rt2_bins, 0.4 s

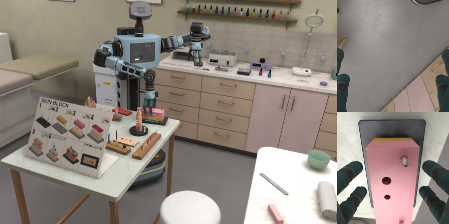R 507 -134 75, 1 1 -100, -75 67 1, 70, tips 19 -43 131, 19 43 131, -19 43 131, -19 -43 131. L 424 237 329, 0 0 -100, -97 26 0, 112, tips 19 66 131, 19 -66 131, -19 -66 131, -19 66 131. Base. Camera 1982 -887 809, -78 47 -41, 50 87 4

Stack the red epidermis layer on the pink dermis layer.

0 84 101 145 126 127 106 94 128 128 128 128 128 128 128 128 128 128 128 128 128 128 128 128 128 128 0 128 128 128 128 128 128 128 128 128 128 128 128 128 128 128
